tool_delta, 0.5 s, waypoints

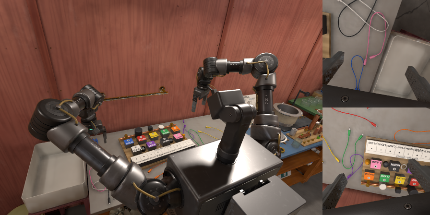R 266 536 939, 0 100 0, -65 0 -76, 110. L -302 650 693, 0 100 0, -90 0 -43, 110. Camera 922, 4 51 86, 100 -7 0

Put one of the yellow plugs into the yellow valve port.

R500500500500500501500 L519331423500512504500
